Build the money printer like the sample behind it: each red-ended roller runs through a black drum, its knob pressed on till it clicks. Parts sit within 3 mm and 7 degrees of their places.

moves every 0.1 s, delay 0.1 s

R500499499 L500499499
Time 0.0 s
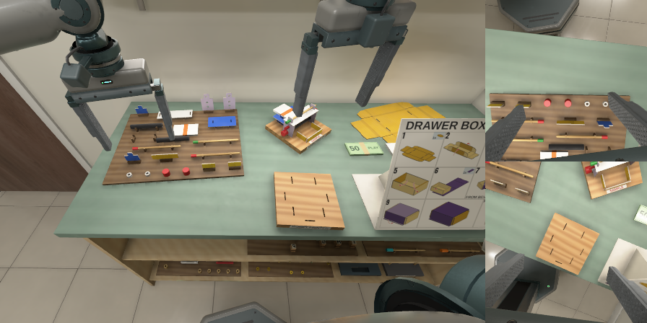C549 R543565343500600500597500525128e624514325 L441588342500600500403500475128e369531298

hold
L500500500501501500500
L501501502501502499500
R499499498 L502502504502504499500
L504503507503505498500e500503501
L505504509505507497500e500502500
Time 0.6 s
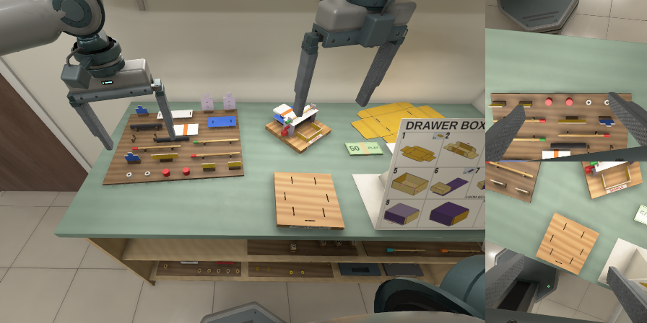C549 R543565343500600500597500525128e624514325 L442589343501600501403501478128e369532298

L507505512506509497500e498502499
L508506515507511497500e499503500
L509507518508513496500e500504501
L510508521509515496500e500505501
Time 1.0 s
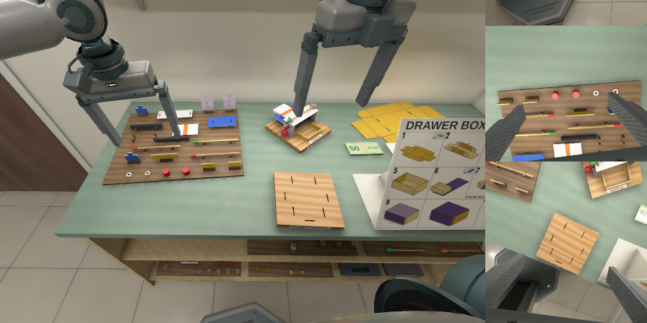C549 R543565343500600500597500525128e624514325 L444591347504600507401505488128e369532298

L511507523511516496500e500505501
L512507525513518496500e499505500
L514507527514520497500e499507501
L514507529515522497500e499508501
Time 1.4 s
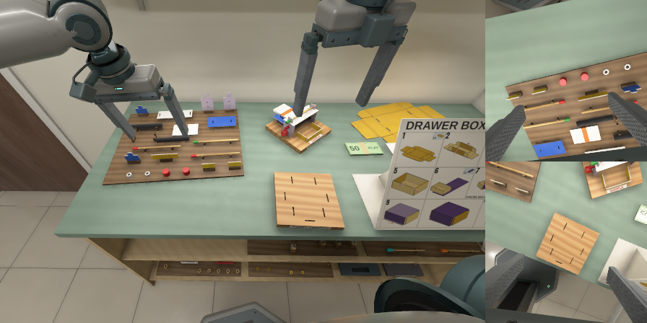C549 R543565343500600500597500525128e624514325 L448593355511598517401510507128e369533298

L516506531517524498500e499508501
L516504532519526499500e498508500
L517503532521528500500e499507500
L518501532522529501500e498510500
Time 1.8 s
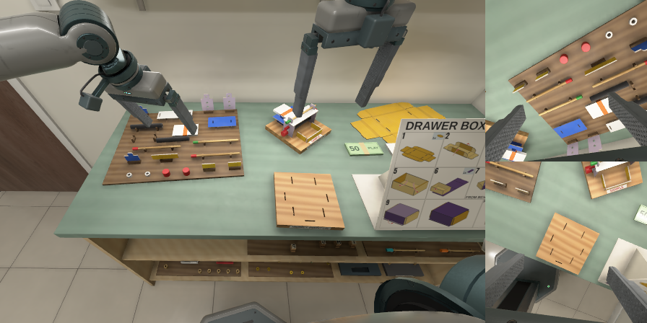C549 R543566343500600500597500525128e624514325 L452596365519593531406508535128e368536298

L519500532524531502500e498511500
L520498532526532503500e498511500
L521497530528533505500e497510499
L523494528530534506500e499509500
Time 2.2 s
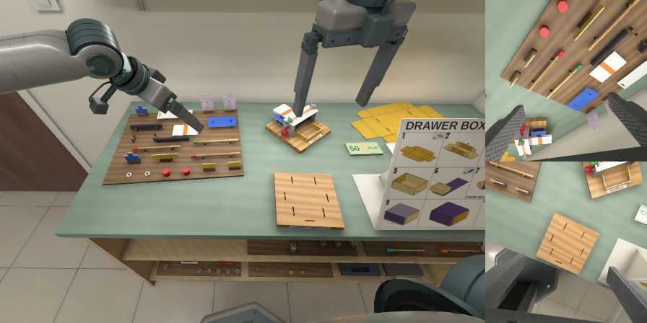C549 R543565343500600500597500525128e624514325 L459596376530584545424492564128e368538298

L524493525531535508500e497510499
L525490523534536510500e497511499
L525484521537537511500e496511498
L526479518540537512500e498510499
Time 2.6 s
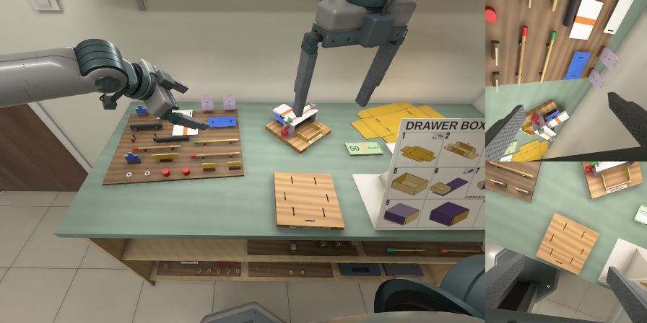C549 R543565343500600500597500525128e624514325 L466594385543570558455461580128e367540298

L527475513543537513500
L529474506545537514500
L529473499547536515500
L530474491548536516500
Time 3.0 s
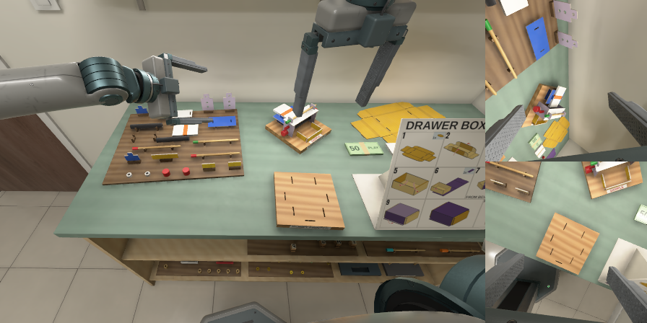C549 R543565343500600500597500525128e624514325 L475587389560548564495423563128e366543297

L529477483549535516500e497510498
L529478475551535516500e497510498
L527475468555535516500
L525468461560536516500
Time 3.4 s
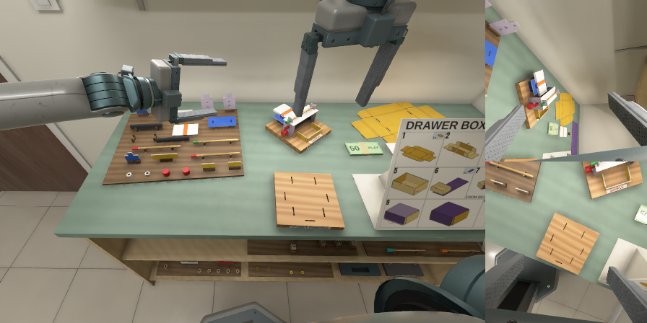C549 R543565343500600500597500525128e624514325 L485579385577527558527404509128e365546297

L522465453564536516500e496502496
L521469446567537516500e498498498
L520478440567537516500e501495501
L519491437567537517500e506493505
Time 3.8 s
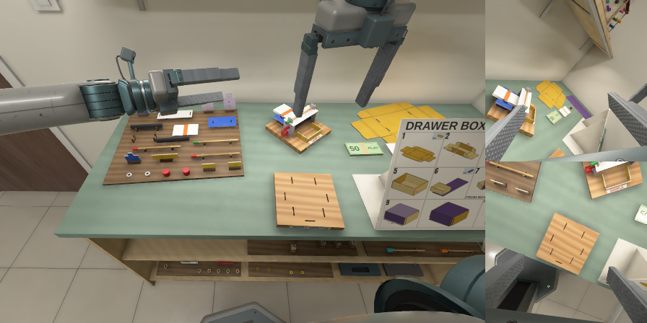C549 R543566343500600500597500525128e624514325 L492569370593510536532431435128e363547295

L517505438564536518500e509491508
L513517441561536519500e510490509
L509525447557535519500e511487510
L502533452554535519500e513486511
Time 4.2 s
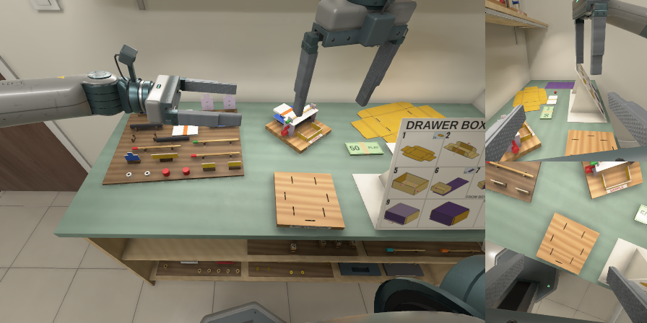C549 R543565343500600500597500525128e624514325 L498570351599515505505497400128e365544296

L496539458552535518500
L489542465549536518500
L482545471547536518500
L476546478544536518500
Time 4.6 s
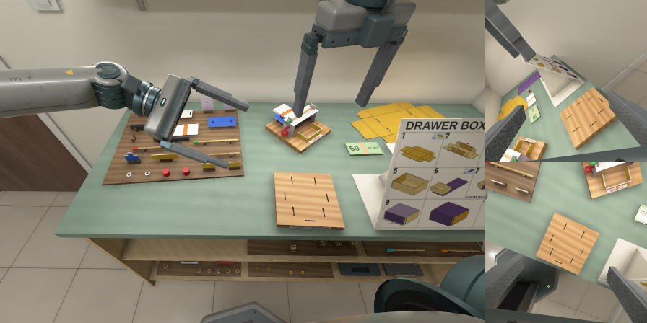C549 R543566343500600500597500525128e624514325 L497583338591539483464548420128e368541299

L471545485541536518500
L467542492537535519500
L464540498534534519500
L462536504531533519500e511489507
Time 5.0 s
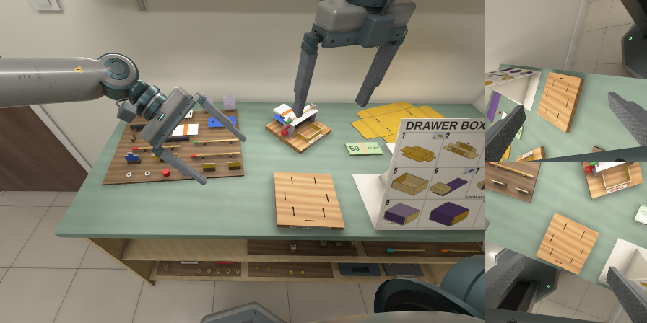C549 R543565343500600500597500525128e624514325 L488597334571565474430564467128e372536302

L460532508529532518500
L459527512526531518500
L459522516524529518500e509491505
L460518518521527518500e510492506
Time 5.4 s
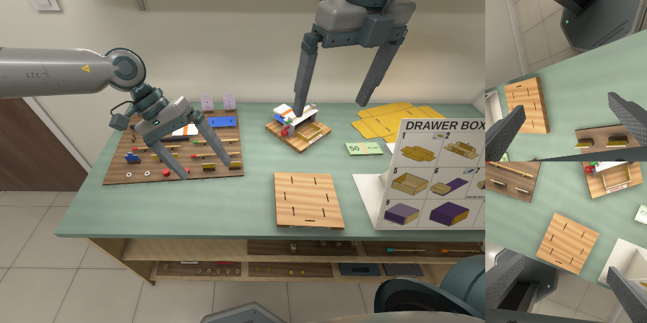C549 R543565343500600500597500525128e624514325 L475608336547585477415551514128e375533304

L462514519519525517500e510494506
L465511520516523516500e509493505
L467507520514521515500e509494505
L469504519513518515500e508494504
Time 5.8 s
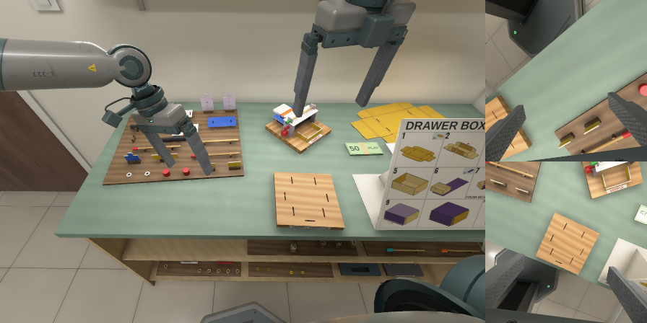C549 R543566343500600500597500525128e624514325 L463613343525596486416529546128e377530305

L472501518511516514500
L475500516510514512500
L479499514508512510500
L483499512507510509500e505498503
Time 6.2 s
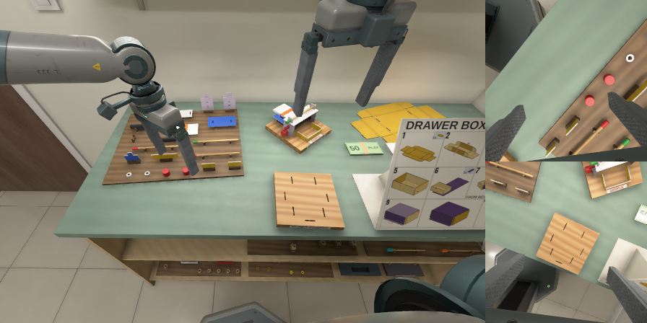C549 R543565343500600500597500525128e624514325 L455613349509599494423511563128e380528306

L486498509505508507500
L489498507504506506500
L492498505
hold
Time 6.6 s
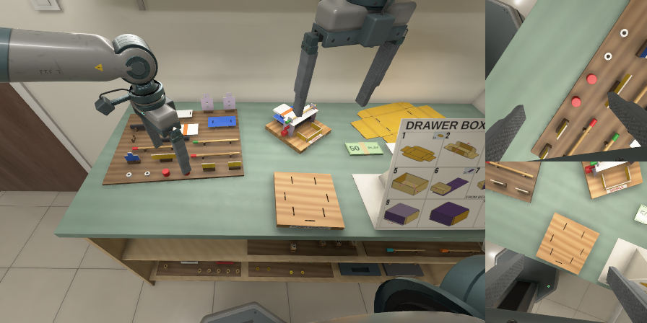C549 R543565343500600500597500525128e624514325 L450613352501600499429501570128e381527306

hold
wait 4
L500498497
hold
hold
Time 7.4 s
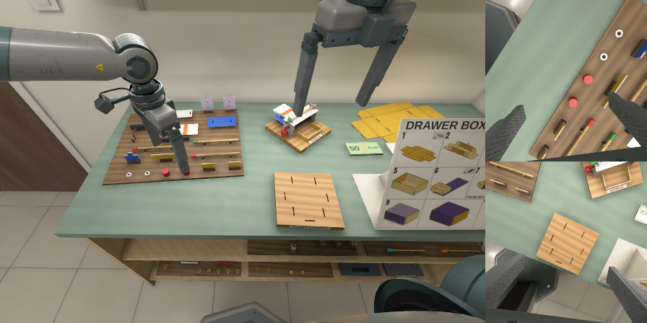C549 R543565343500600500597500525128e624514325 L450613353500600500430500571128e381526306

L499499498
hold
hold
B500501498
B501507491
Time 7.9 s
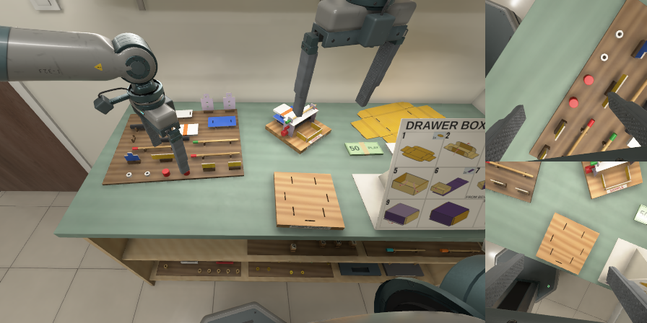C549 R543565343500600500597500525128e624514325 L450613352500600500429500571128e381526306

B503516479
B505527466
B507536454
B509544444
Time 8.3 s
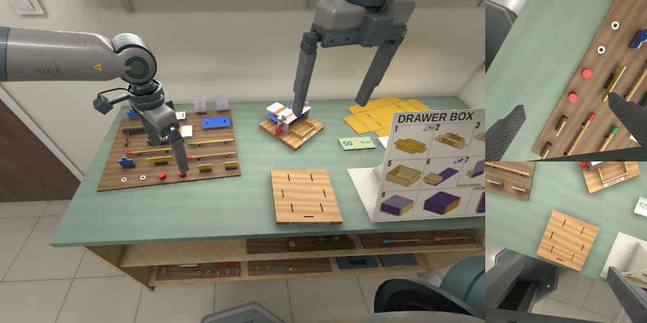C549 R542565343500600500597500525128e623514327 L449613352500600500429500571128e380526304

B511550435
B512554428
B513558423
B514560420
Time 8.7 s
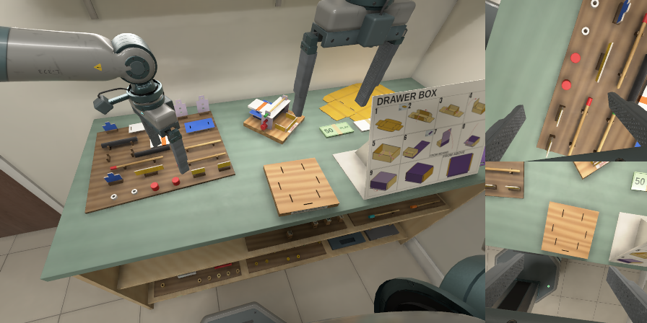C549 R543565343500600500597500525128e624514329 L449613353500600500429500571128e381526303

B514560420
B513558422
B512556427
B511551432
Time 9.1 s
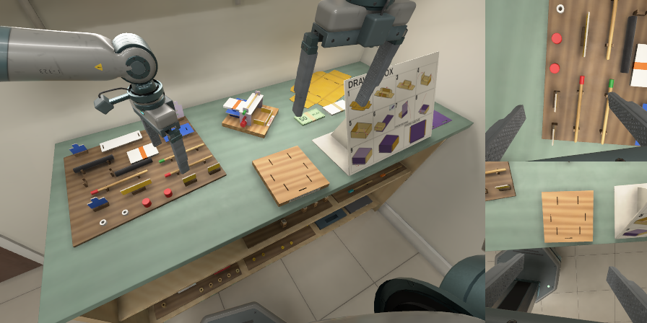C549 R543565343500600500597500525128e625514329 L450613353500600500429500571128e382526303

B510545440
B508537450
B506529462
B503520474
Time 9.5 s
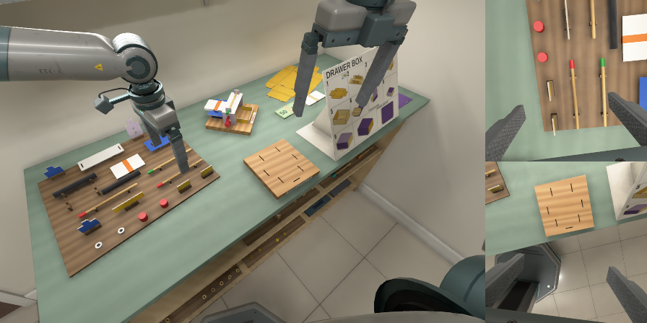C549 R543565343500600500597500525128e625514327 L450613352500600500429500571128e382526305

B501510487
hold
hold
hold
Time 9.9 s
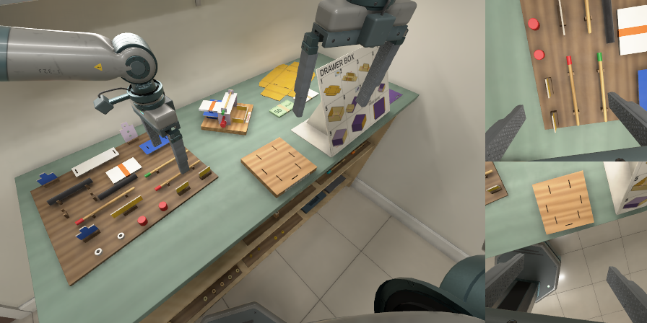C549 R543565343500600500597500525128e624514325 L450613352500600500429500571128e381526306

hold
hold
hold
hold
